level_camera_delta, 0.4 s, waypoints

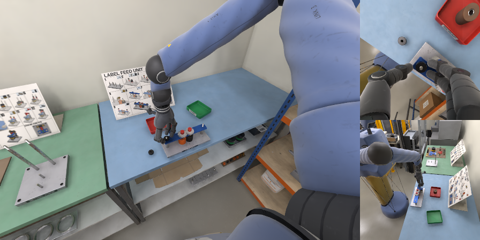R -71 567 465, 0 100 0, 49 0 87, 34, tips 0 -29 177, 15 27 178, -15 27 178. Base. Camera 674, 0 70 72, 100 0 0

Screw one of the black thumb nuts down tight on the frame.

R500500500500500500490t500505500i500495500m500494500 B500500500
